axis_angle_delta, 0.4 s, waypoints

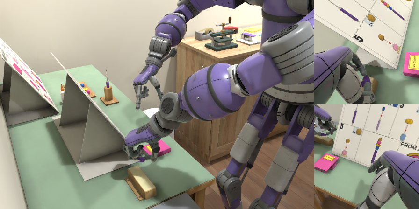R 359 -258 866, -2 38 -93, 100 5 0, 62, tips 15 -6 124, 15 99 126, 6 43 74, -10 40 66. L 526 0 836, 0 0 -100, -72 69 0, 9, tips 18 -30 106, 18 -63 108, 7 -45 64, -10 -42 58. Base. Camera 821 623 1385, -43 -77 -47, -87 49 -1

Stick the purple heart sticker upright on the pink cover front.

right position: 0.0 0.0 0.0; gripper: 6.2; thumb: -0.1 0.0 0.0; index: 0.0 0.0 0.0; middle: 0.0 0.0 -0.1; ring: 0.0 0.0 -0.1
left position: -7.0 -5.7 0.6; rotation: 0.17 0.91 -0.38 0.1; gripper: 0.0; thumb: 0.0 -0.2 -0.2; index: 0.0 0.4 -0.2; middle: 0.0 0.0 0.0; ring: 0.0 0.1 0.1
base: 0.0 0.0 0.0
